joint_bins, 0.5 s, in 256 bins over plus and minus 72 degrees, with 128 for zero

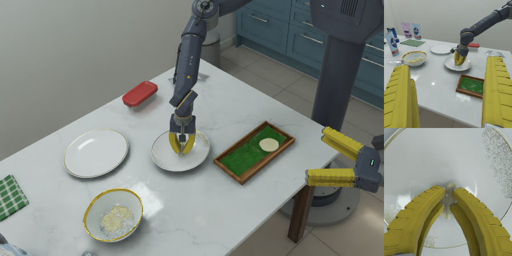R joints 80 13 -117 55 -106 62 -19, 757 -133 25, 18 0 -98, 73 -67 13, 10. L joints 36 58 -32 84 -53 67 -92, 646 354 332, 39 -92 -7, -91 -40 13, 110. Camera 1169 663 986, -37 -62 -69, -80 59 -10

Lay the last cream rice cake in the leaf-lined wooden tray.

124 125 134 112 141 135 106 21 128 128 128 128 128 128 128 255
